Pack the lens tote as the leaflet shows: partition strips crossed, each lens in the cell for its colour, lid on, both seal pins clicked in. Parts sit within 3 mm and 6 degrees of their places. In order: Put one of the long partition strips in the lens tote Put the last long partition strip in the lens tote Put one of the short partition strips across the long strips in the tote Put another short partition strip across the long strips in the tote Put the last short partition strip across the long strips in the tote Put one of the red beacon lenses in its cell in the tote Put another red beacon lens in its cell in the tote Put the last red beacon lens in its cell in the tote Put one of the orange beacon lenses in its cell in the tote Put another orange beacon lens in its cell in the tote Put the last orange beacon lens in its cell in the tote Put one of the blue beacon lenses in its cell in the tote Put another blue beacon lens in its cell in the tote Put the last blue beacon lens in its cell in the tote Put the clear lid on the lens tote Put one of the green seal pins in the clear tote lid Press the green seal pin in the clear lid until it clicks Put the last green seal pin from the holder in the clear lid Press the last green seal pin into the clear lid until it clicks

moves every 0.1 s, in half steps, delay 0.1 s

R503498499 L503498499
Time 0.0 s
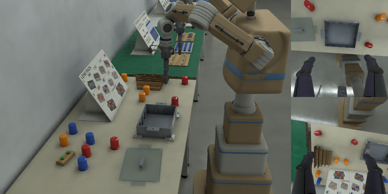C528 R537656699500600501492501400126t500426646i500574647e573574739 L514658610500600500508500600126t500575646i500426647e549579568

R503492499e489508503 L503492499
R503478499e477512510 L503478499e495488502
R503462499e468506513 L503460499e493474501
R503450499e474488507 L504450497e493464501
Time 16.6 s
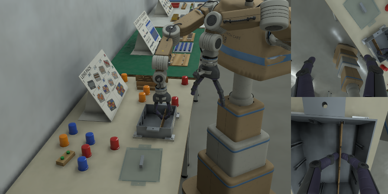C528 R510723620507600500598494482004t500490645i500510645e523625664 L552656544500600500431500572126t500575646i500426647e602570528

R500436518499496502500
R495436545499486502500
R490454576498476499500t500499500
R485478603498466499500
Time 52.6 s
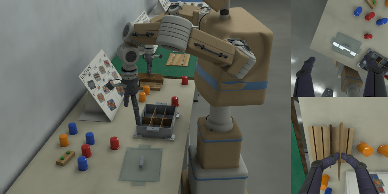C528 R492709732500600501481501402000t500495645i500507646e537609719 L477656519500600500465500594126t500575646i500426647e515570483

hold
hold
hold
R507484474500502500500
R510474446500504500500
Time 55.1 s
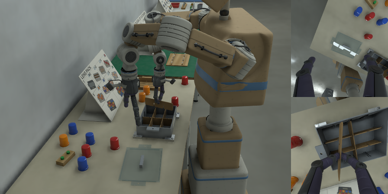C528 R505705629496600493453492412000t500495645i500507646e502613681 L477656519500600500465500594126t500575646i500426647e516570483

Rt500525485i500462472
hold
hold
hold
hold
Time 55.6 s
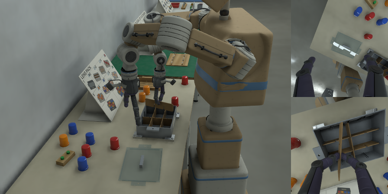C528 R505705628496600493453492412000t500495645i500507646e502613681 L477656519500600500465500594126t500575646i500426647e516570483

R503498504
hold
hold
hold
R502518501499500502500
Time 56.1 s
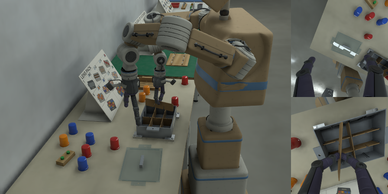C528 R505705629496600493453492412000t500495645i500507646e502613682 L477656519500600500465500594126t500575646i500426647e516570483

R502536501499498502500
R503530499499486502500
R501510498499474502500
R502498501499470502500
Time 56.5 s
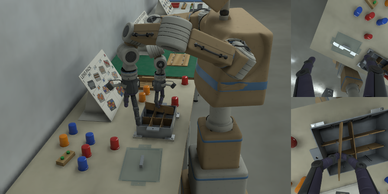C528 R505710629496600492461491408000t500495645i500507646e503618682 L477656519500600500465500594126t500575646i500426647e516570483

R502498501500470500500
R502498501500474500500
R501498498500480500500
R502498501500488500500
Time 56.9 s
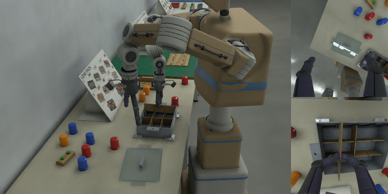C528 R505710629497600491478491403000t500495645i500507646e503617683 L477656519500600500465500594126t500575646i500426647e516570483

R503498499500494500500
hold
hold
hold
R503506499499498502500
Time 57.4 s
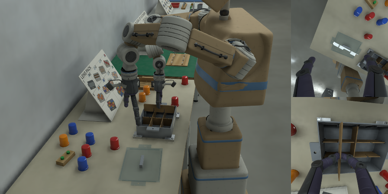C528 R505711629498600491481491402000t500495645i500507646e503617683 L477656519500600500465500594126t500575646i500426647e516570483

R504518500e501508498
R504530502
R502534501
R502538501
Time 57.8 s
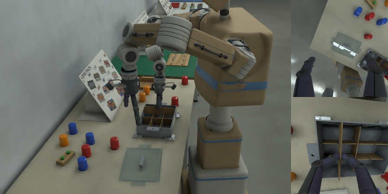C528 R505716629498600491482491402000t500495645i500507646e503621682 L477656519500600500465500594126t500575646i500426647e515570483

R502538501
R502526501
R503514499
hold
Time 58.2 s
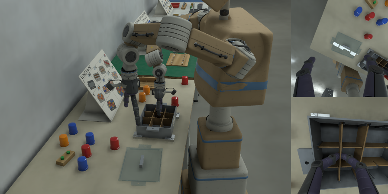C528 R505722629497600491482490402000t500495645i500507646e504625682 L477656519500600500465500594126t500575646i500426647e515570483

hold
Rt500519489i500469480
Rt500507497i500488495
Rt500499500i500501500
Rt500497500i500503500
Rt500496500i500504500
hold
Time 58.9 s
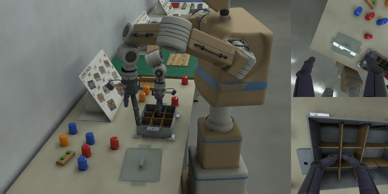C528 R505723629497600491482490402003t500491645i500510646e504625682 L477656519500600500465500594126t500575646i500426647e515570483

hold
Rt500498500
Rt500498500
hold
R502492501
R502468501
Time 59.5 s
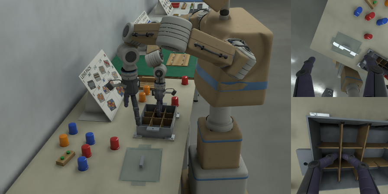C528 R505722629497600491482490402008t500488646i500512647e504625682 L477656519500600500465500594126t500575646i500426647e515570483

R502444505
R498436526t500499500
R496444555502500501500
R493468587503500499500
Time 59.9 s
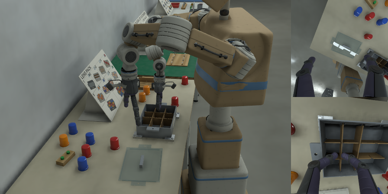C528 R504711634497600491482491402009t500487646i500512647e506617688 L477656519500600500465500594126t500575646i500426647e515570483

R491490608e554470587
R490502619504500497500e564480585
R489502621504500500500e569484576
R492502620504500500500
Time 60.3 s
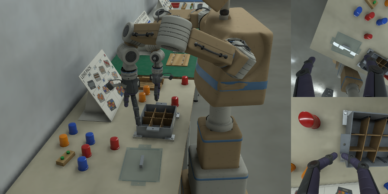C528 R502711657498600493482492402009t500487646i500512647e519613706 L477656519500600500465500594126t500575646i500426647e515570483

R491502617504500500500
R489502616
R489502621504500500500
R490502619504500500500
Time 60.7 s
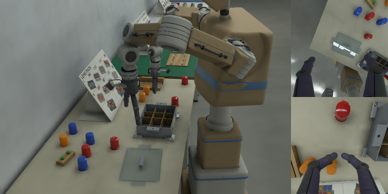C528 R499712682498600494482494402009t500487646i500512647e533611717 L477656519500600500465500594126t500575646i500426647e515570483

R492502615505500498500
R490502614
R490502619504500500500
R490502619504500500500e505496503
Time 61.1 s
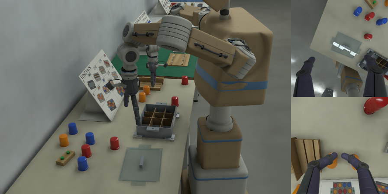C528 R497713706499600496482496402009t500487646i500512647e541611720 L477656519500600500465500594126t500575646i500426647e515570483

R491500617504500500500e492496498
R488498609504500500500
R490500601504500500500
R493500582504500500500
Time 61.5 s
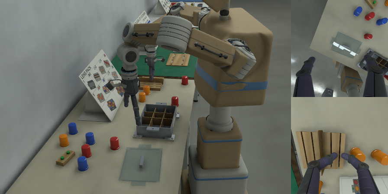C528 R495714729500600497482497402009t500487646i500512647e539611719 L477656519500600500465500594126t500575646i500426647e516570483

R495498565504500500500
R498498542504500500500
R500496527
R501496512
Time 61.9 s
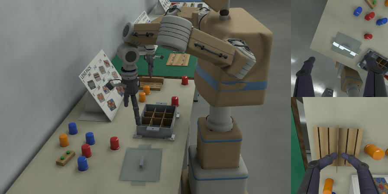C528 R494714739500600499482499402009t500487646i500512647e535612717 L477656519500600500465500594126t500575646i500426647e516570483

hold
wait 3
R502496496
R503496495
hold
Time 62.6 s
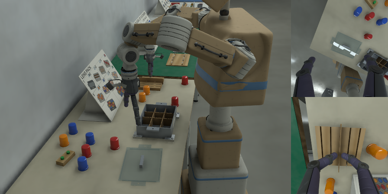C528 R493714740500600500482499402009t500487646i500512647e535613717 L477656519500600500465500594126t500575646i500426647e516570483

hold
hold
R502516496
R503534495501502498500
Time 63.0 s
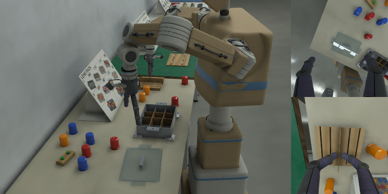C528 R493715740500600499482499402009t500487646i500512647e534613717 L477656519500600500465500594126t500575646i500426647e516570483

R503536495
R502522496
R501508498
R504500497
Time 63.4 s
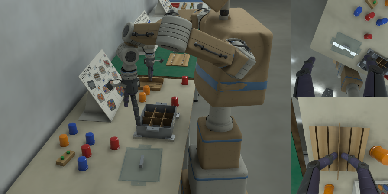C528 R493721739501600500481500402009t500487646i500512647e532617715 L477656519500600500465500594126t500575646i500426647e516570483

hold
R504496497502500501500
hold
hold
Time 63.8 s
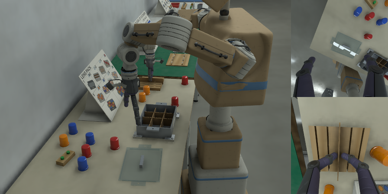C528 R493721739500600500481500402009t500487646i500512647e532617715 L477656519500600500465500594126t500575646i500426647e516570483

Rt500504500i500495500
hold
Ri500495500
Rt500504501i500495500
Rt500500501i500499499
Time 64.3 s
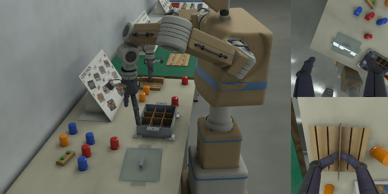C528 R493721739500600500481500402002t500490646i500508647e532617715 L477656519500600500465500594126t500575646i500426647e516570483

Rt500509495i500485492
R503494499t500519488i500471481
R503484499t500526483i500462473
R502470496i500464474
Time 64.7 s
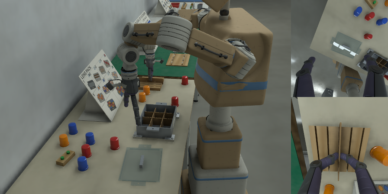C528 R493721739500600500481500402000t500492645i500506645e532617716 L477656519500600500465500594126t500575646i500426647e516570483

R502452496t500524485i500464475
R504442497
R504450497
R504464497
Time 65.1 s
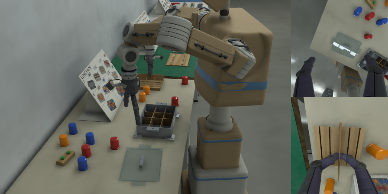C528 R494712739500600501481501402000t500493644i500506645e536611718 L477656519500600500465500594126t500575646i500426647e516570483

R501480498
R501490498
hold
hold
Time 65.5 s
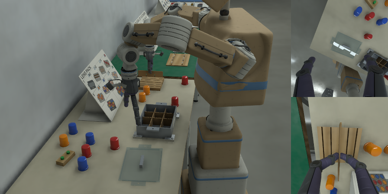C528 R493709739500600500481500402000t500493644i500506645e536610718 L477656519500600500465500594126t500575646i500426647e516570483

R505484473500502500500
R505474446499504502500
R506474415497504501500
R506486393498506499500
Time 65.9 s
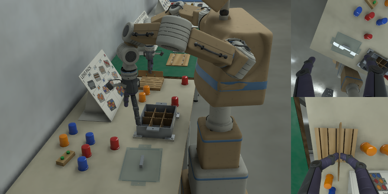C528 R494706733500600500479500402000t500493644i500506645e541608720 L477656519500600500465500594126t500575646i500426647e516570483

R506492379498508499500
R507496378497508501500
R507496378497508501500
R508496376496508500500
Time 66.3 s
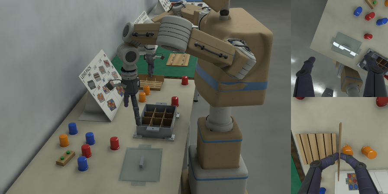C528 R495705709499600500474500403000t500493644i500506645e540608720 L477656519500600500465500594126t500575646i500426647e515570483

R508496376496508500500
R507498378496508500500e441502470
R507498378496508498500
R506496375496508498500
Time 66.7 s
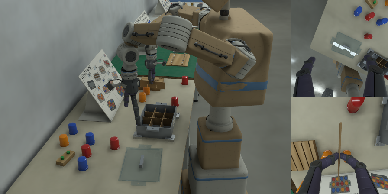C528 R496705684499600499469498405000t500493644i500506645e530609715 L477656519500600500465500594126t500575646i500426647e515570483

R509496378497508501500
R508496380497508501500
R508496380497508501500e424508425
R506496379496508498500e427506419
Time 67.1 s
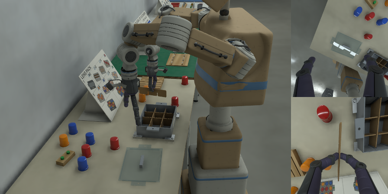C528 R497705660499600498464497407000t500493644i500506645e515611702 L477656519500600500465500594126t500575646i500426647e515570483

R507496382496506498500e433508409
R507498378498506499500
R508496380497508501500
R508496380497508501500e454502388
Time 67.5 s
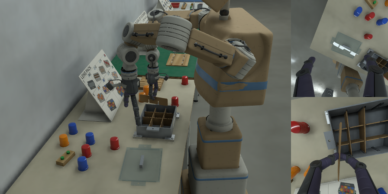C528 R498705635499600497459497409000t500493644i500506645e502613682 L477656519500600500465500594126t500575646i500426647e516570483

R508496385497508501500e462490386
R507496391497508501500e474494394
R506496406497506501500e486506409
R507498422497504501500e493506427
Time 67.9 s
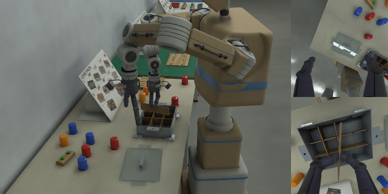C528 R499705612499600496454496411000t500493644i500506645e496612661 L477656519500600500465500594126t500575646i500426647e515570483

R505498442e497504444
R503498463498502499500
R503496481
R502496492
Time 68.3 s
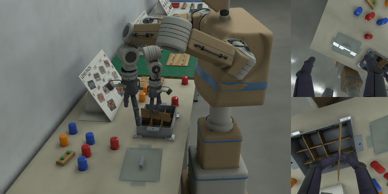C528 R499705600499600495452495412000t500493644i500506645e496613652 L477656519500600500465500594126t500575646i500426647e516570483

R503498499499500502500
R502498501
hold
hold
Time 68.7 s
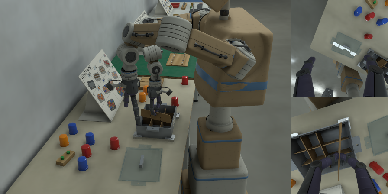C528 R499705600499600495452495412000t500493644i500506645e496613651 L477656519500600500465500594126t500575646i500426647e516570483

hold
hold
R502498505i500465476
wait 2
R503498504
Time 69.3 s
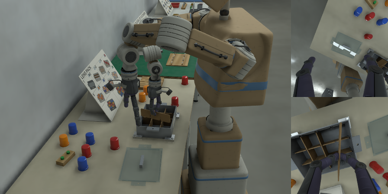C528 R499705600498600495452495412000t500493644i500506645e496613652 L477656519500600500465500594126t500575646i500426647e516570483

hold
R504500502
R503516504
R501536503498498499500
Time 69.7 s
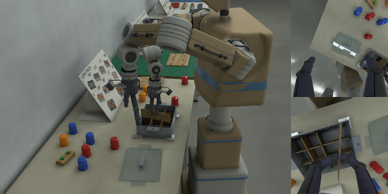C528 R499705600498600495452495412000t500493644i500506645e496614652 L477656519500600500465500594126t500575646i500426647e516570483

R500532504498488499500
R503514504498476499500
R502500501499470502500
R502498501499468502500
